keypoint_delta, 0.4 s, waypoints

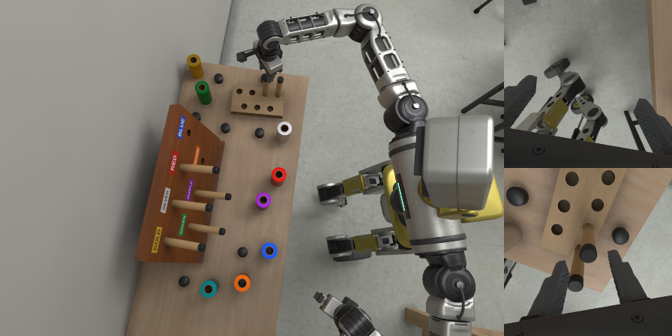R 46 1037 581, 0 100 0, -47 0 88, 45. L 237 1046 -170, 0 100 0, -81 0 58, 110. Base. Camera 1228, 0 97 23, 100 0 0

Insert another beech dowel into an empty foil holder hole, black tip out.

R500563501 L500500500
